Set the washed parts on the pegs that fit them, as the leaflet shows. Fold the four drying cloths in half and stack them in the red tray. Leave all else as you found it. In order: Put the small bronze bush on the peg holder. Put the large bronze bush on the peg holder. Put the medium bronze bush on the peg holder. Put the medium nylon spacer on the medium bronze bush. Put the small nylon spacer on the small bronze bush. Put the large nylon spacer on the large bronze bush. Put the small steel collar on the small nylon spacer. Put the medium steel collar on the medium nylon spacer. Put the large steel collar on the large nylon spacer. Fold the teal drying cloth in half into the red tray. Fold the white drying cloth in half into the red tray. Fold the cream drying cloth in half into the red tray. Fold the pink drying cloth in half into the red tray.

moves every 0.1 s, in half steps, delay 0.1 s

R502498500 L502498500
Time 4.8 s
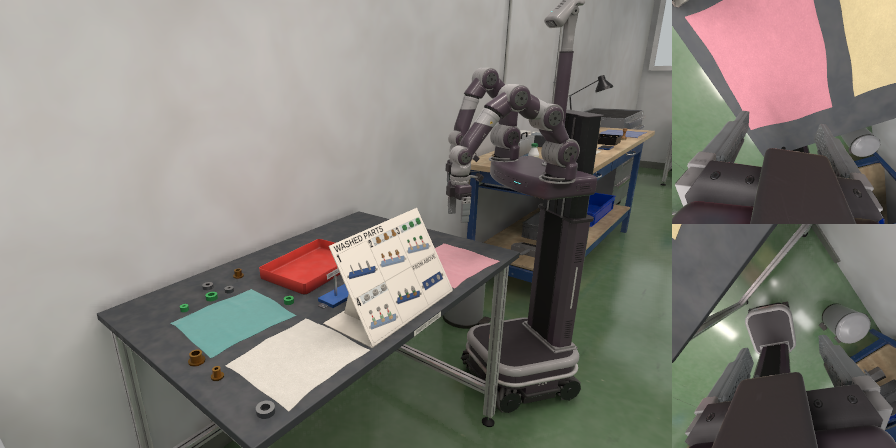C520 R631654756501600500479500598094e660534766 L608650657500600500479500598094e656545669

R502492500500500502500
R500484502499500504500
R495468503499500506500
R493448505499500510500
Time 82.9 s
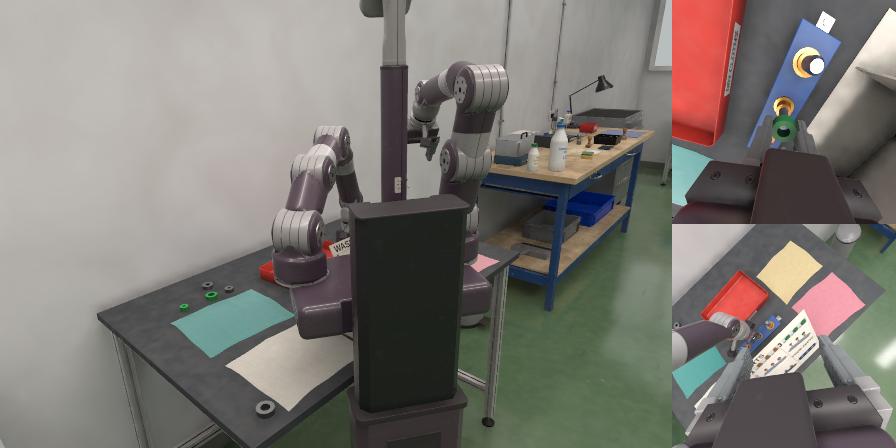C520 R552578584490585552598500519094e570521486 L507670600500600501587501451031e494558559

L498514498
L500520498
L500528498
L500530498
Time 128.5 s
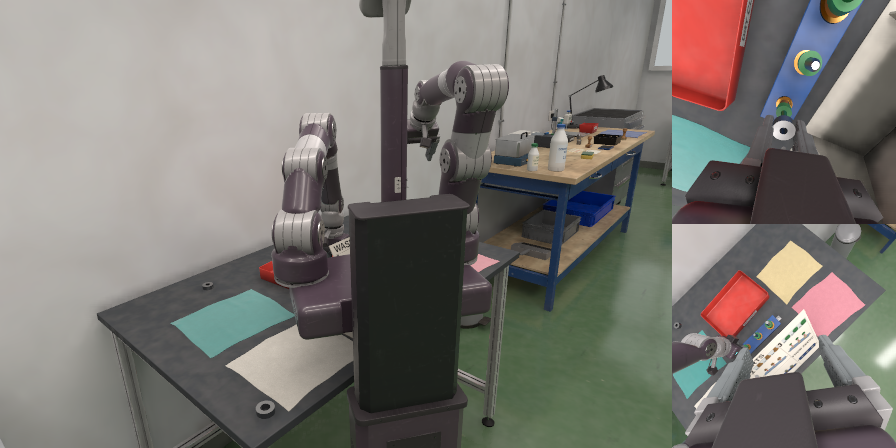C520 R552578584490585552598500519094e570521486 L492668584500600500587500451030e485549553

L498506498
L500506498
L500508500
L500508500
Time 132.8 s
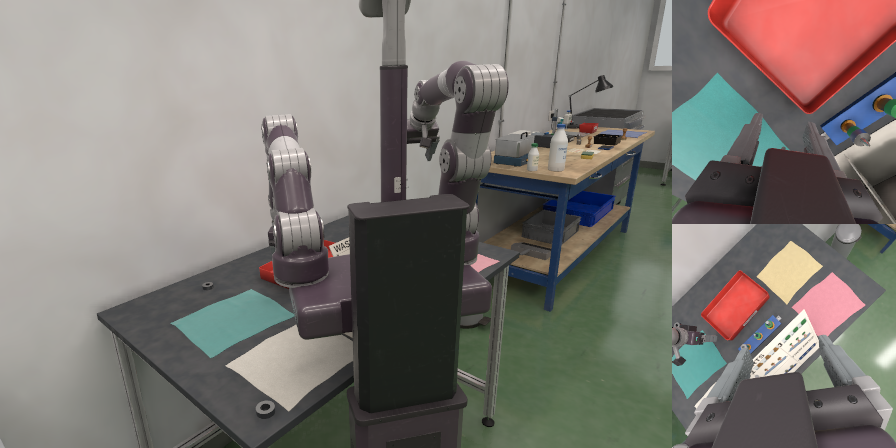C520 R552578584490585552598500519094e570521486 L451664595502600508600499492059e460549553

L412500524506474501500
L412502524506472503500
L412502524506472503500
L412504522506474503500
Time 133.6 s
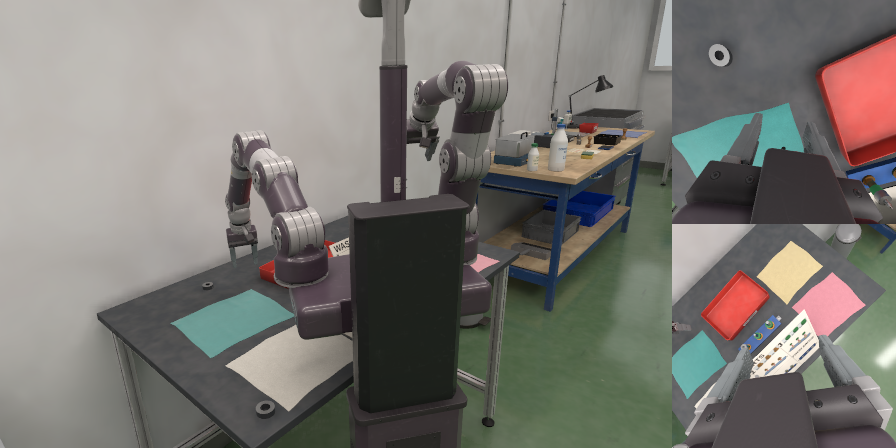C520 R552578584490585552598500519094e570521486 L413666605497599514595499531059e440559554

L414508522505474505500
L412510524505474505500
L412512524507472505500
L414514522507472505500
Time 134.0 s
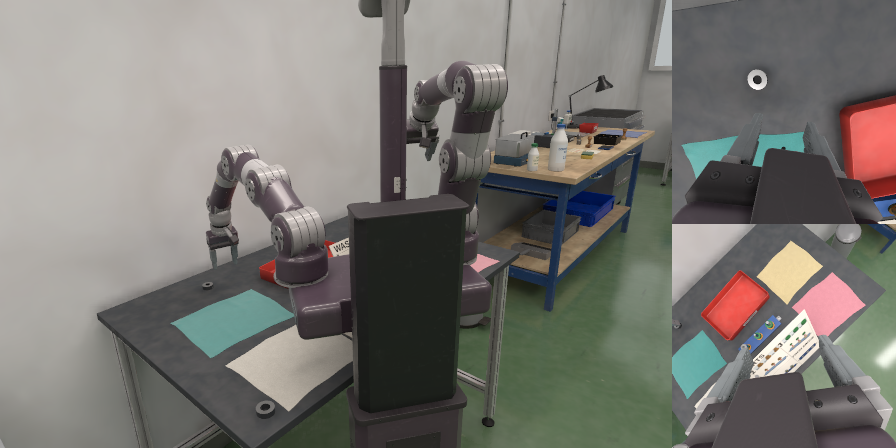C520 R552578584490585552598500519094e570521486 L395668610492598516588499548059e432568555

L418518521505472505500
L437528515503480505500
L460538508504490503500
L481536503502496502500
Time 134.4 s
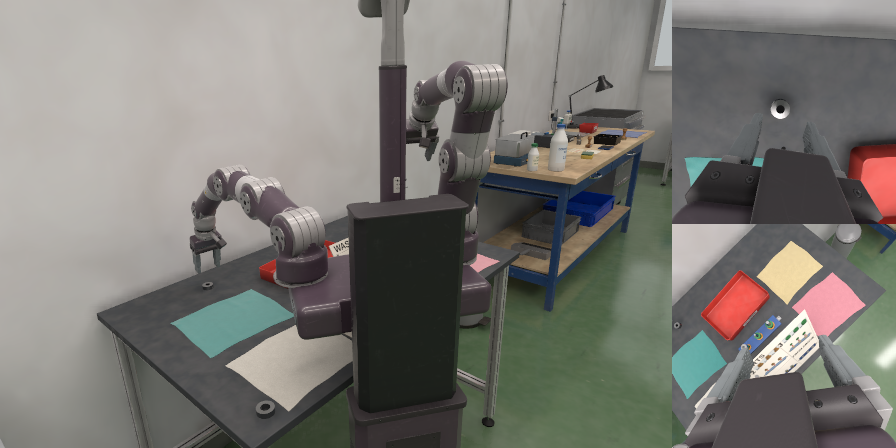C520 R551578584490585552598500519094e570521486 L380673614488598517579499561059e425582556

L495526503
L502512502
hold
hold
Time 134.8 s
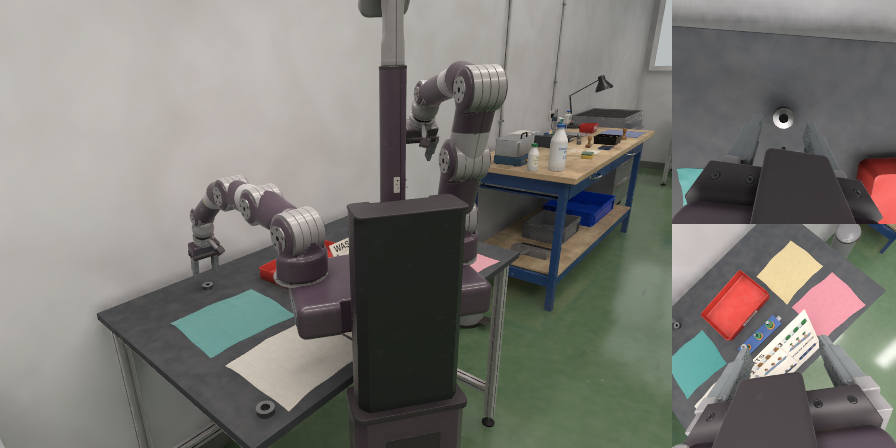C520 R551578584490585552598500519094e570521486 L378678614487598517578499562059e423590556

hold
hold
L504496499
hold
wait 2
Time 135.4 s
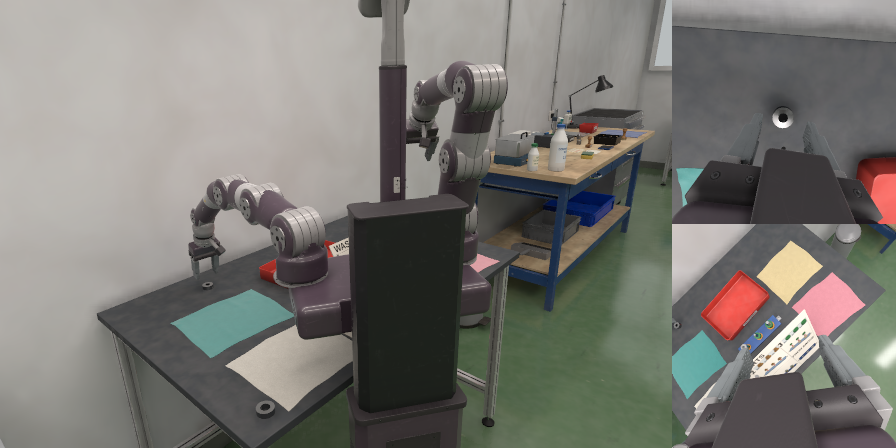C520 R551578584490585552598500519094e570521486 L379678614487598518578499562059e424589556

L502500498
L502506500
L502516500
L502524500
L502530498
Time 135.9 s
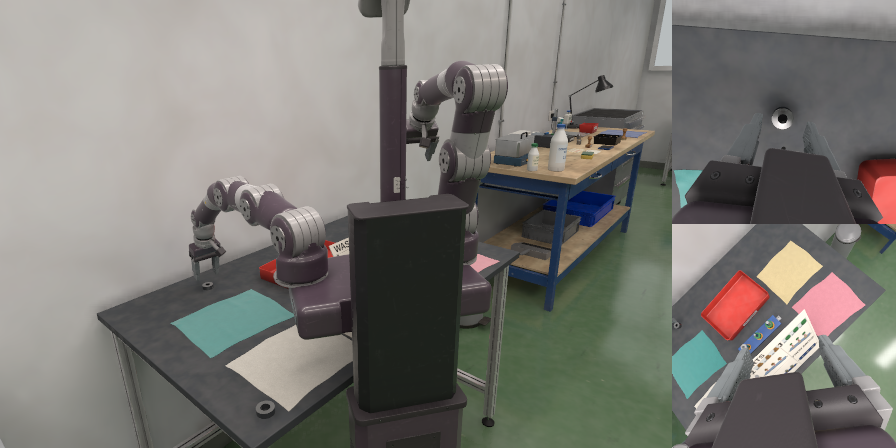C520 R551578584490585552598500519094e570521486 L379679615487598518578499562059e423591556

L500532500
L500532498
L502528498
L502518498
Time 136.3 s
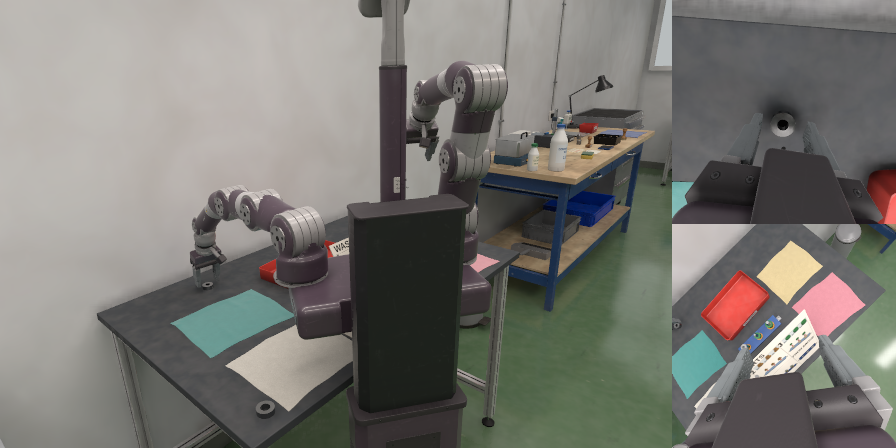C520 R551578584490585552598500519094e570521486 L378687615487598517578499562059e423598556

L502510498
hold
hold
hold
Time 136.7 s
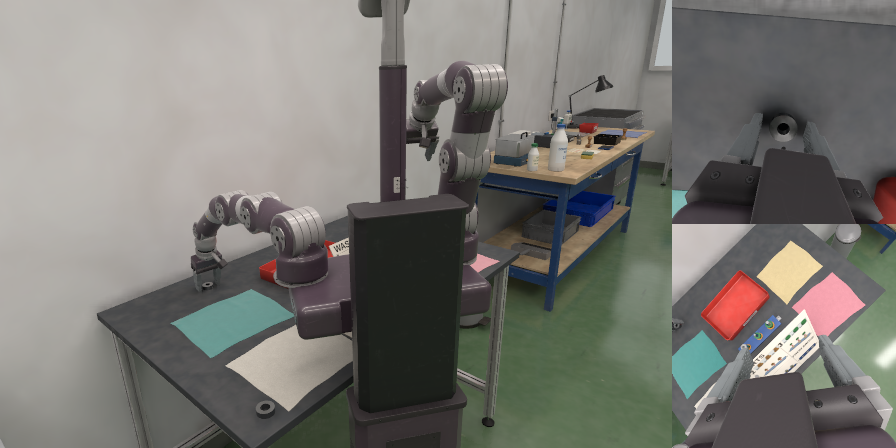C520 R551578584490585552598500519094e570521486 L379690615487598518578499562059e423601556

L502498498500500500495
hold
L502498498500500500495
hold
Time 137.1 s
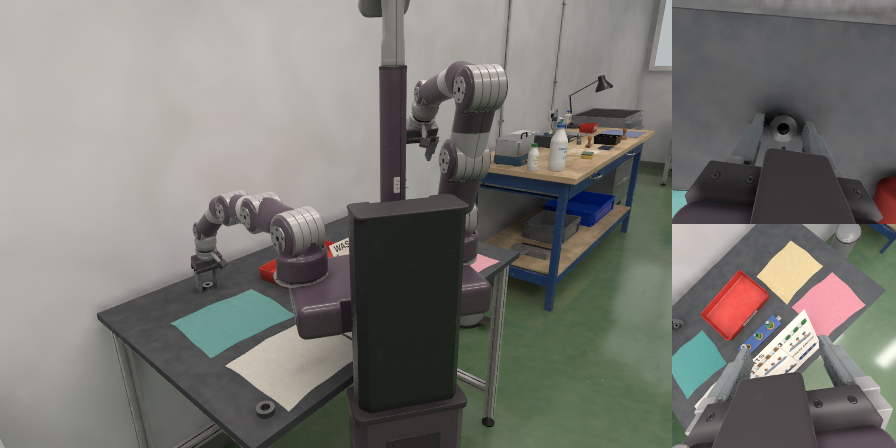C520 R551578584490585552598500519094e570521486 L379690615487598517578499562054e423601556

L500496500502500500495
hold
L502496498500500500495
hold
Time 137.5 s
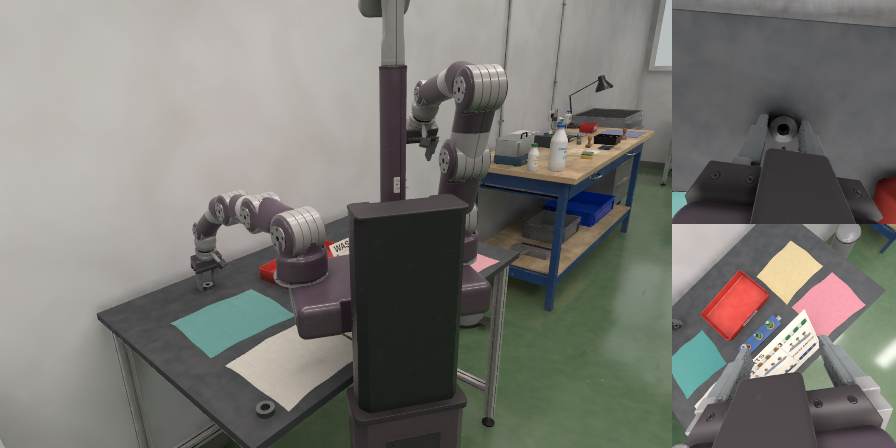C520 R551578584490585552598500519094e570521486 L378690615487597518578499562044e423601556

L502498498500500500495
hold
L502498498500500500495
hold
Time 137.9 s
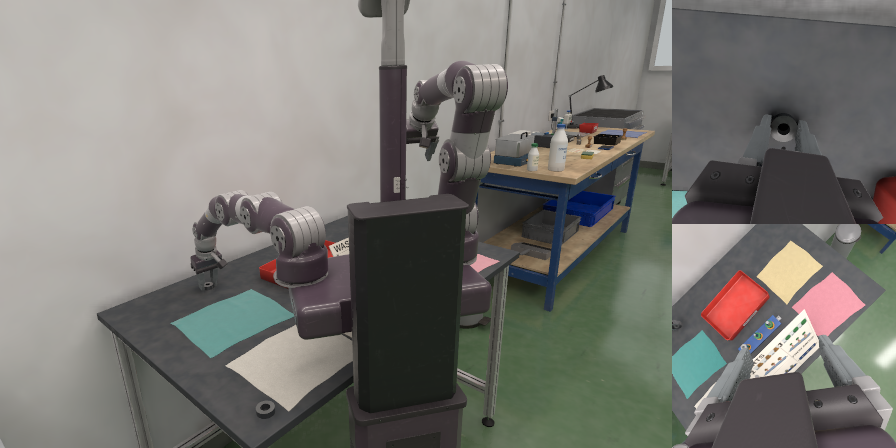C520 R551578584490585552598500519094e570521486 L378690615487598518578499562036e423601556

L502498498500500500495
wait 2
L502488498
L502476498
L505454495
L512438486
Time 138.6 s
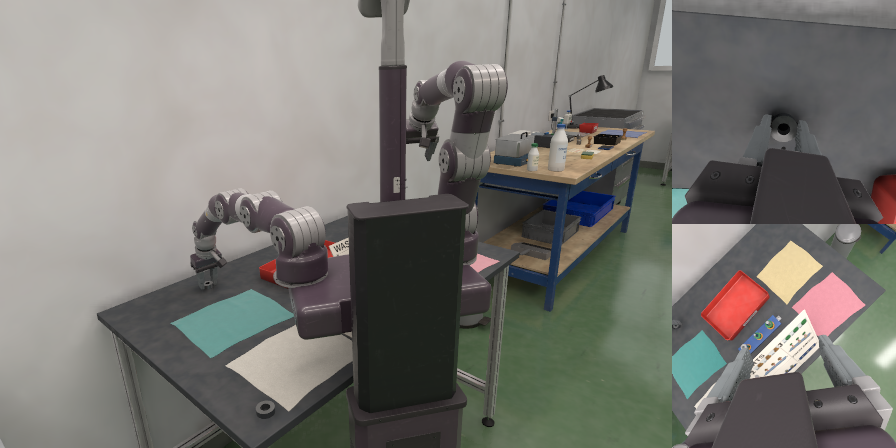C520 R551578584490585552598500519094e570521486 L378688615487598518578499562036e423599556

L528428476
L545430468498502500500
L565442471498514500500
L580454479498524500500
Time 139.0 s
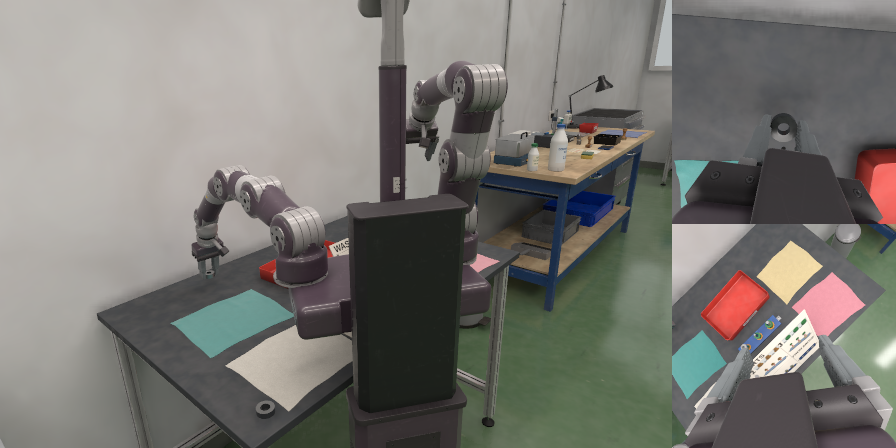C520 R551578584490585552598500519094e570521486 L383675611486597518579499562036e425580555

L591466487498530500500
L594470491498530500500
L594474491498530500500
L594476491500530500500
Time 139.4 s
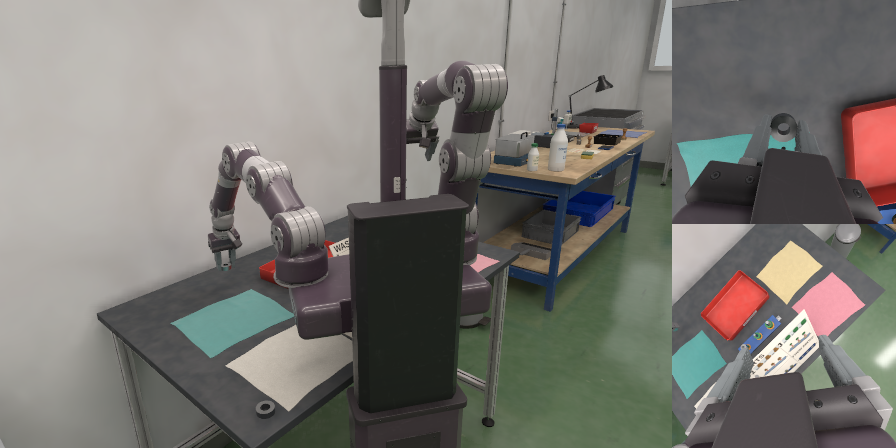C520 R552578584490585552598500519094e570521486 L401668608489597520589500546036e434565554

L596478492500530498500
L596480492500530498500
L596480492500530498500
Re500500498 L596482492500530500500e544466500
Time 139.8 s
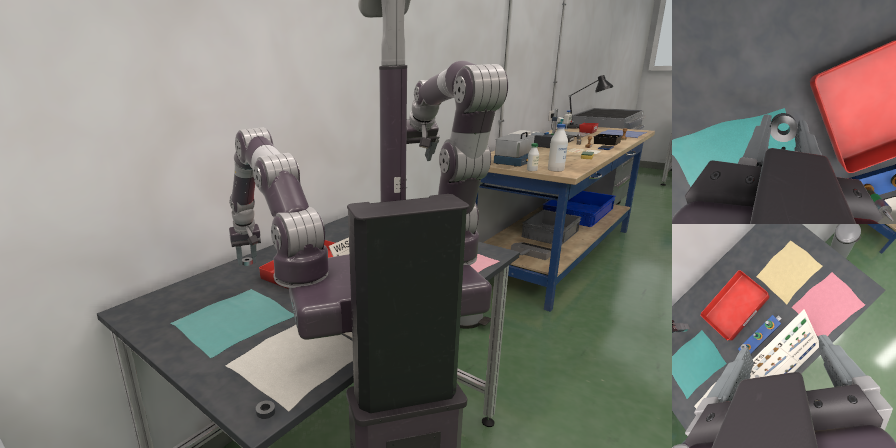C520 R552578584490585552598500519094e570521486 L420664606493597522596501526036e443556553

L596484492498530500500
L596486492498530498500
L596488492500530498500
L596490492500530498500
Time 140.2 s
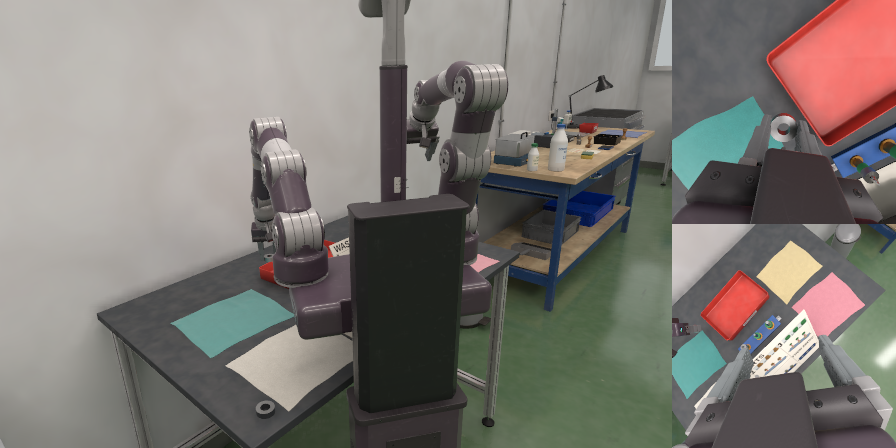C520 R552578584490585552598500519094e570521486 L439661605498597522600501506036e453550552

L598490492500532498500
L596492492500532498500
L596494492500530500500
L598498492500530500500
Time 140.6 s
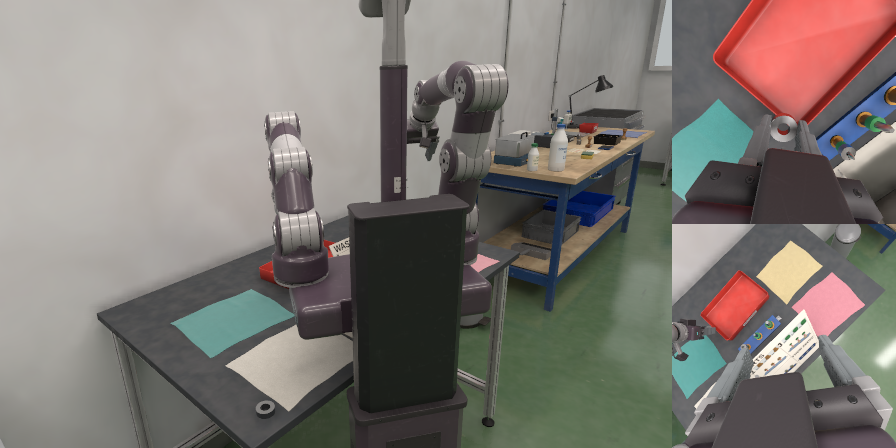C520 R552578584490585552598500519094e570521486 L459659604503597523599501484036e463547552

L598498492500530498500
L596500492500530498500
L596500492500532498500
L596504492500532498500
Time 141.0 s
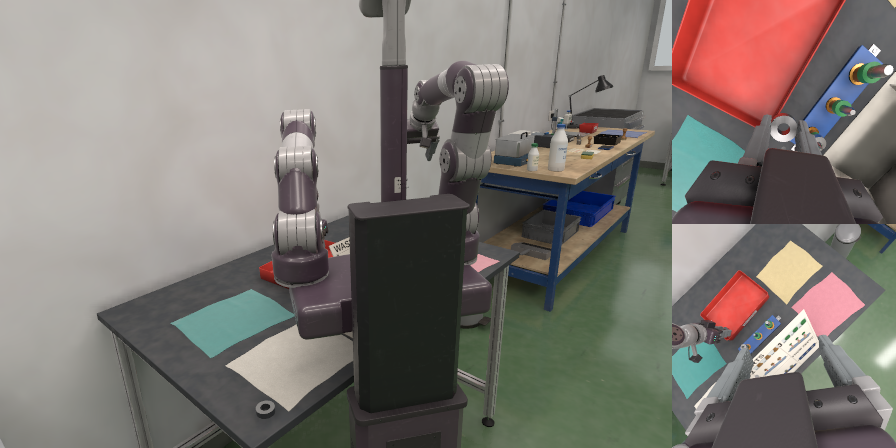C520 R552578584490585552598500519094e570521486 L479659602507597522593501464036e473546551

L596506490500532498500
L594508491500530498500
L582508494500526498500
L564512493500520498500
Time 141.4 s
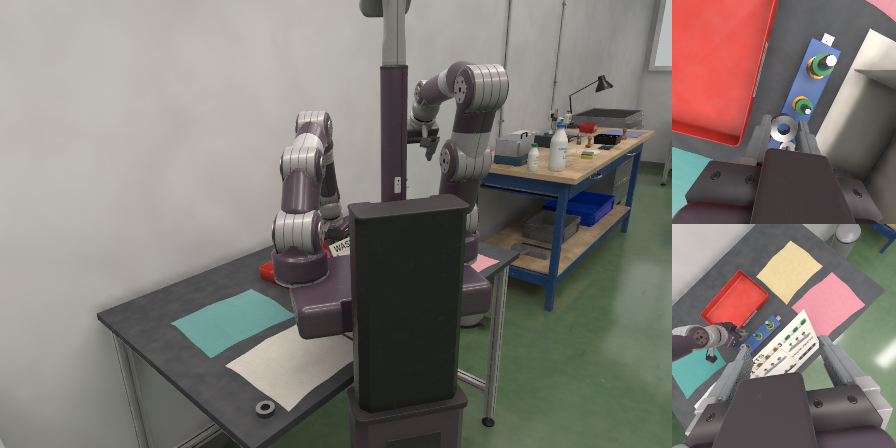C520 R552578584490585552598500519094e570521486 L498661601512597519583501444036e484548552

L537516495500512498500
L514518498
L502512500
L500504498
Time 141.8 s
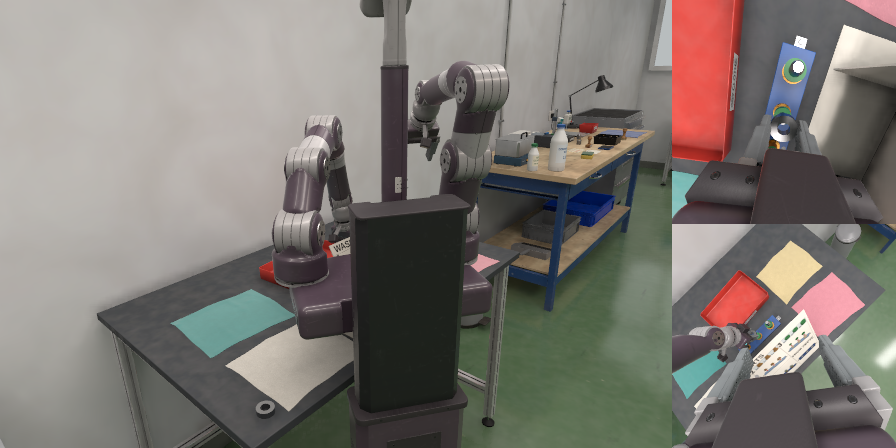C520 R552578584490585552598500519094e570521486 L507664600515597518577500437036e488551553

hold
hold
hold
hold
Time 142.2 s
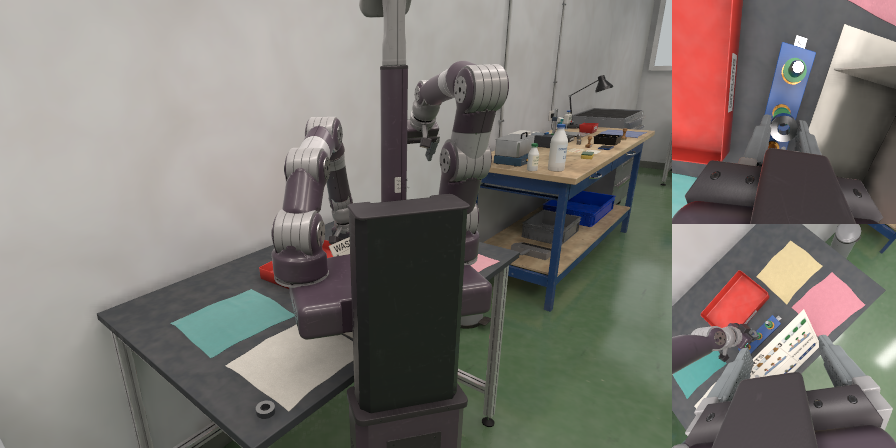C520 R552578584490585552598500519094e570521486 L507665600515597518577500437036e488551553

L496498497
hold
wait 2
L498502498
L498506498500500502500
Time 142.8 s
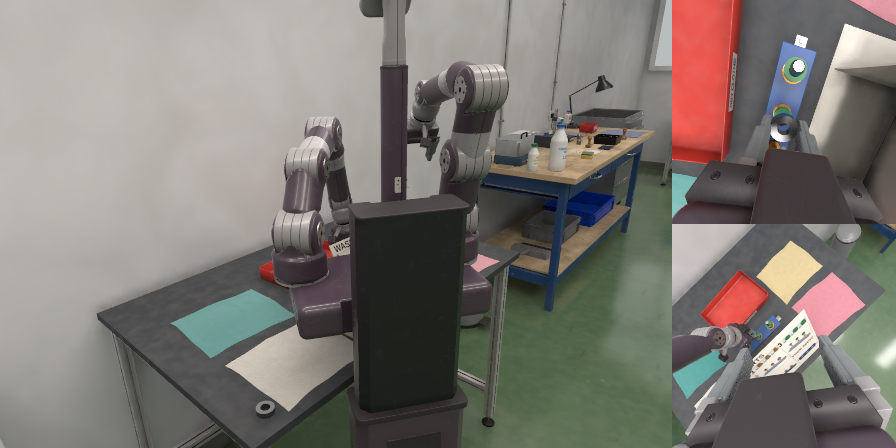C520 R552578584490585552598500519094e570521486 L507665600515597518577500437036e488551553

L498508498
L498506498
L498506498
L498506498
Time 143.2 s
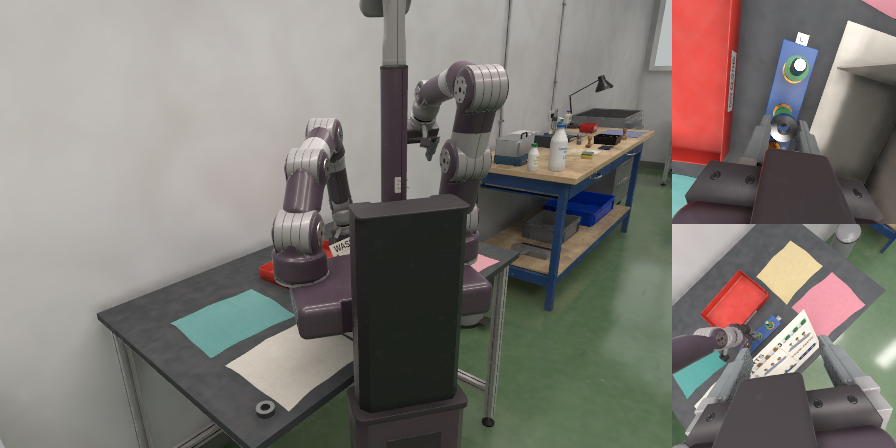C520 R552578584490585552598500519094e570521486 L507667600514597518577500437036e489552554

L500506498
L500506498
L500508500
L498510500
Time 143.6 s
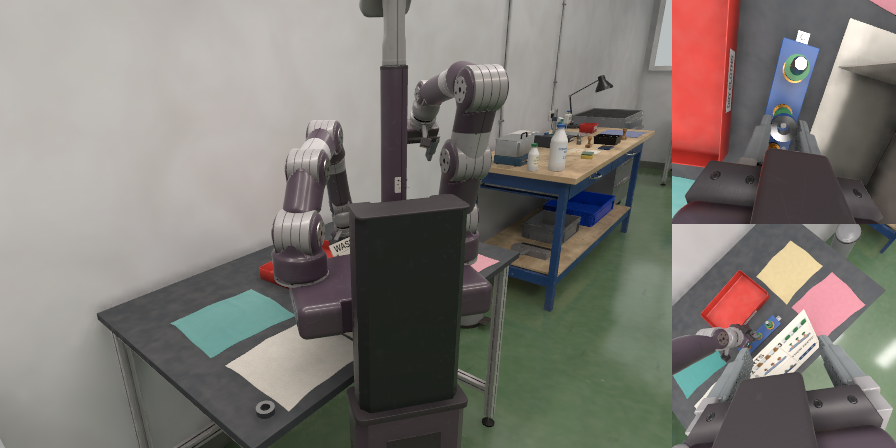C520 R552578584490585552598500519094e570521486 L507669600514597518577501437036e489554555

L498512498
L498512498
L498516498
L498520498
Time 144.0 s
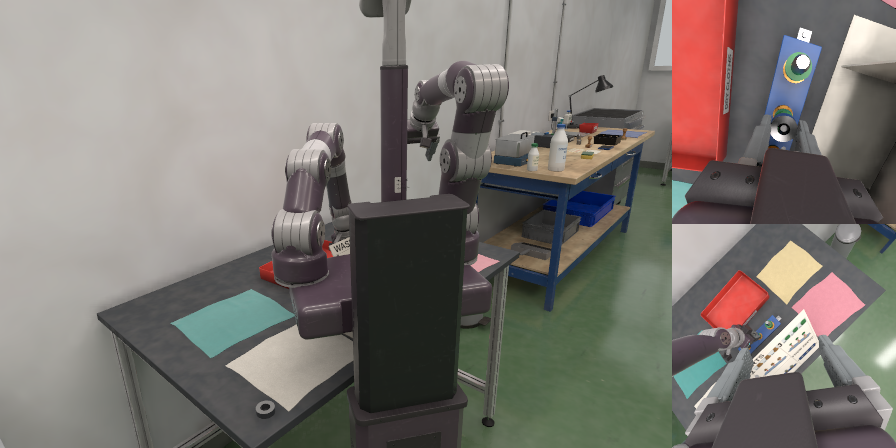C520 R552578584490585552598500519094e570521486 L507671600514597518577501437036e489556556

L498520498
L498516498
L498508498
hold
